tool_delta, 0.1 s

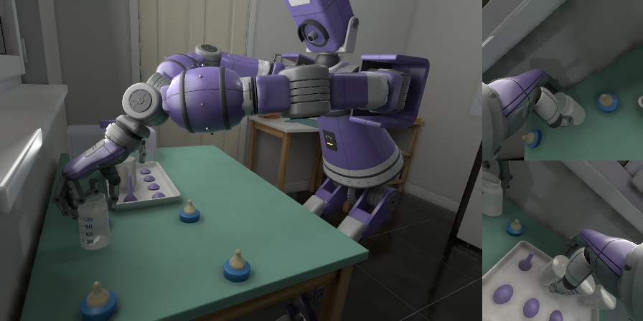R -302 262 751, 0 100 0, -88 0 -48, 71, tips 15 3 124, 24 90 126, 6 90 125, -10 40 66. L -264 271 491, 0 100 1, 88 0 47, 45, tips 15 -15 124, 24 -74 125, 6 -75 125, -10 -42 56. Base. Camera 1142, 2 30 95, 100 -7 0

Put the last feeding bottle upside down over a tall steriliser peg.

R502498478501502501501t500500500i500500500m500500500r500499500 L500505481499501499485t501482497i499507499m500509498r500499499
